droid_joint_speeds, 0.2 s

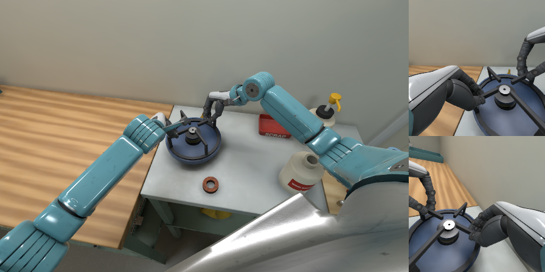R joints 21 38 -13 98 53 -64 21, 510 -268 114, -2 40 -92, 100 4 0, 2, tips 14 37 124, 25 54 125, 5 54 125. L joints 49 -2 -65 80 12 -67 80, 505 -131 115, 2 -42 -91, -100 -4 0, 2, tips 15 -37 124, 21 -53 126, 4 -54 125. Torso joints 398. Base. Head -28 52. Camera 107 -35 607, 54 -29 -79, -47 -88 0

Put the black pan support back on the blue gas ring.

[0.00, -0.02, -0.02, -0.06, -0.01, 0.05, -0.03, 1.00, 0.000, 0.000, 0.000, 0.000, 0.000, 0.000, 0.000, 0.000, 0.000, -0.03, 0.00, -0.01, -0.03, -0.02, 0.04, 0.00, 1.00, 0.000, 0.000, 0.000, 0.000, 0.000, 0.000, 0.000, 0.000, 0.000, 0.000, 0.000, 0.000, 0.00, 0.00, 0.00]
